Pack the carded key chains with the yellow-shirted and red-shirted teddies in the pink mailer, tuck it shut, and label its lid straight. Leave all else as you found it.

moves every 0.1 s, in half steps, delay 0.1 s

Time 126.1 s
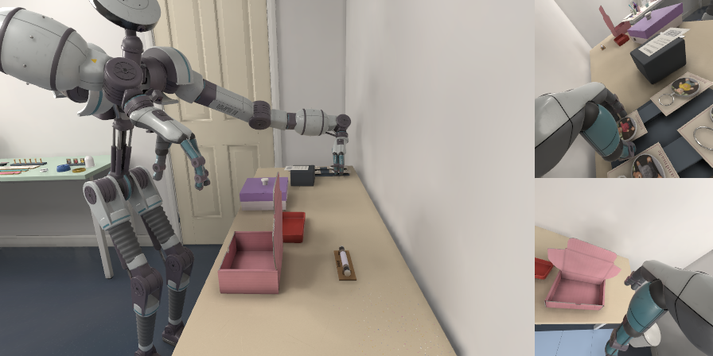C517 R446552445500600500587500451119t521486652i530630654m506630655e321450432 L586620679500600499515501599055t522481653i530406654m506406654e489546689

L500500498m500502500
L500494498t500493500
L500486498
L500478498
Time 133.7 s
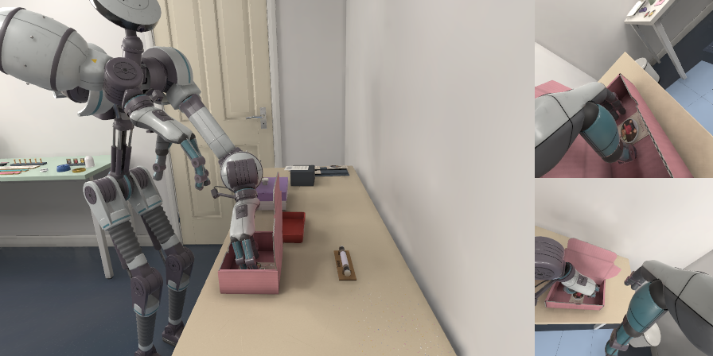C517 R446552445500600500587500451119t521486652i530630654m506630655e321450432 L485619459522597498508500600072t521488653i530394655m506397654e463585597

Li500499499
Li500500499
L500502498i500501500
Li500502500
R502500498500498500500 L500492500i500502501
R507502486500484500500 L494448501i500503500
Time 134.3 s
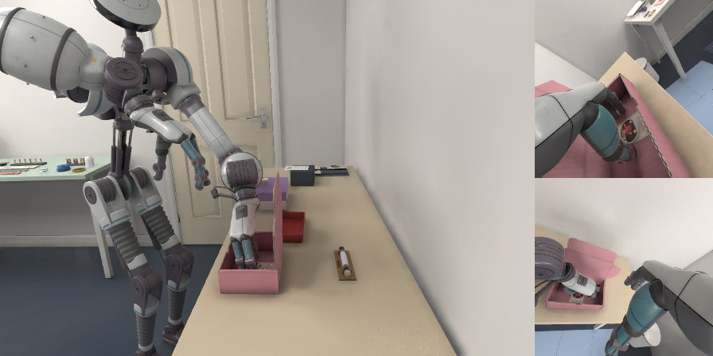C517 R446552445500600500587500451119t521486652i530630654m506630655e321450432 L485619459522597498508500600072t521487653i530394654m506397654e463585596

R513502475500468500500 L490398502
R518502466500460500500 L489380508i500502500
R517502464500458500500e536446517 L492392520
R519500463500458500500e540446516 L497412535
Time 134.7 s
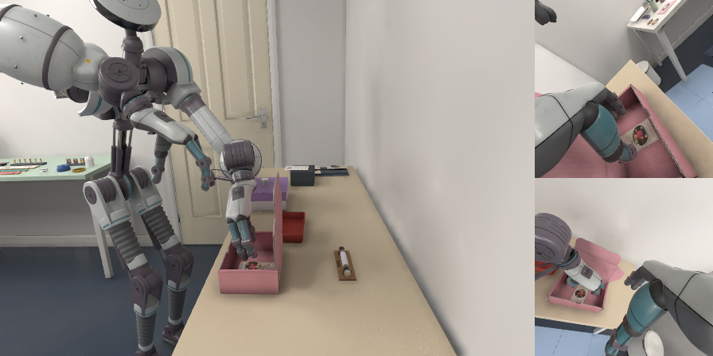C517 R449552441500600500595500468119t521486652i530630654m506630655e321448432 L483603460523597498509500600070t521487653i530396654m506397654e467582595

R521496465500460500500e523486501 L505434554500500502500
R520502467500464500500e496550478 L506458570
R518504468500464500500e481594465 L506470578503500504500
R515504464500458500500e485606464 L508476590503500504500
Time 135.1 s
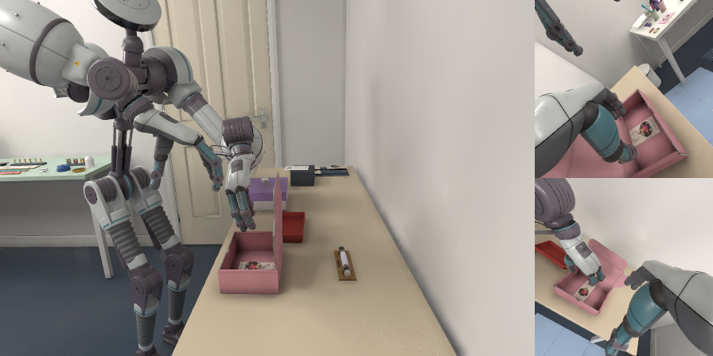C517 R453552434500600500600500496119t521486652i530630654m506630655e326445433 L483589470522597497509501600070t521487653i530397654m506397654e471580600

R518502460502454500500 L513484605501500504500
R522502457500448500500 L517492621501498506500
R528500458500444500500 L519492633
R530500455500442500500 L520490637503500505500
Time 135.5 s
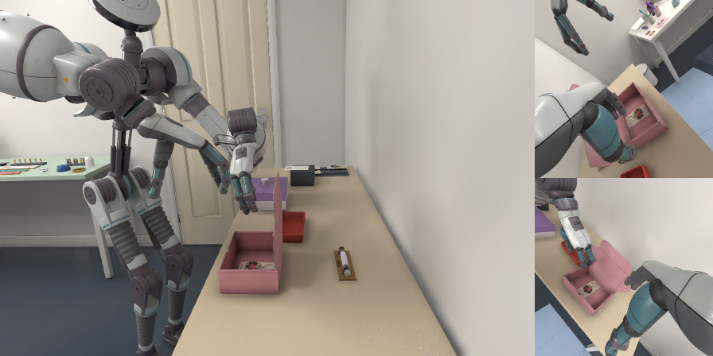C517 R457553426499600500596500528119t521486652i530630654m506630655e326463426 L484585491520598497508501600070t521487653i530397654m506397654e474583618

R527504454500442500500 L520492637
R527504452500444500500 L523492634503500505500
R527504452500444500500 L529494633
R527502454500442500500 L537496633501500506500
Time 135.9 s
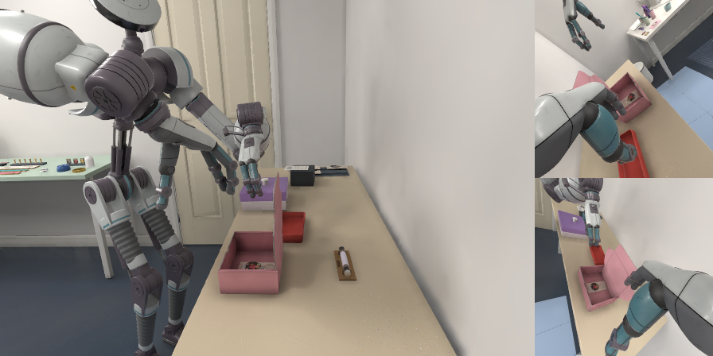C517 R462553416500600500577500564119t521486652i530630654m506630655e341469424 L488583518518598498508501600070t521487653i530397654m506397654e475583644

R527502454498442500500 L545498632501500506500
R529502453498442502500 L551500630
R529502451496442503500 L553500628503500504500
R527504452496442503500 L553502628503500505500e478454623
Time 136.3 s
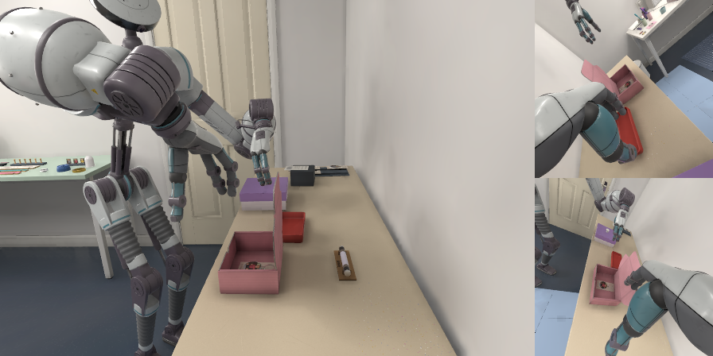C517 R468553407501600501545498589119t521486652i530630654m506630655e362472424 L496582545515599498508501600070t521487653i530397654m506397654e473577671

R525502452496444503500 L554500626501500506500e473450618
R518500468496462503500 L554500626e470444614
R509500486496484503500 L554500626501498504500e469436610
L550500626501498506500e465434601
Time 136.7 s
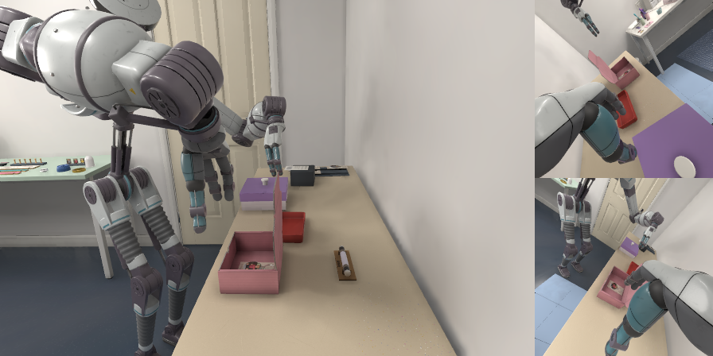C517 R473554398501600502510498599119t521486652i530630654m506630655e385478429 L507583571512599498508501600070t521487653i530397654m506397654e467567696

L550498625e464432593
L552500624503500504500e464434583
L554502626503500504500e464438573
L554502626503500504500e464444563
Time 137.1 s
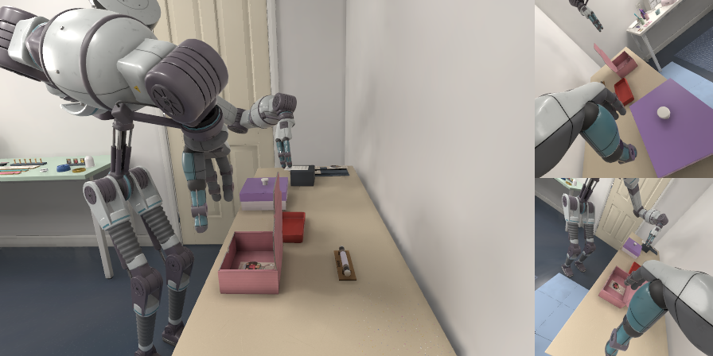C517 R473553398501600500509500600119t521486652i530630654m506630655e386478430 L517582597510600498508501600070t521487653i530397654m506397654e460553716

L552502624503500504500e466454552
L552502624503500504500e469466539
L552500624503500505500e471476530
L554500624
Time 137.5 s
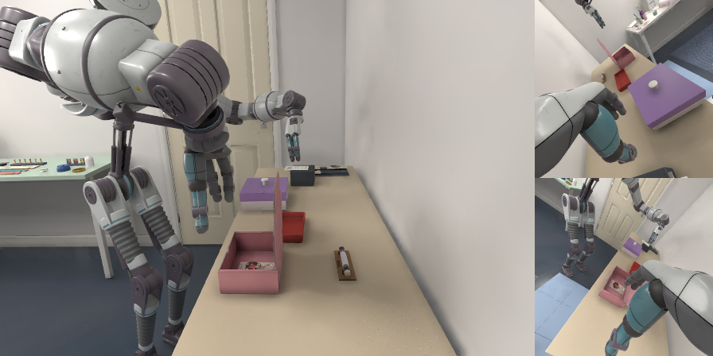C517 R473554397500600500509500600119t521486652i530630654m506630655e386478429 L528583623507600498508501600070t521487653i530397654m506397654e452544727

L554502624503500504500
L552504626503500505500
L552502626
L552504624503498504500
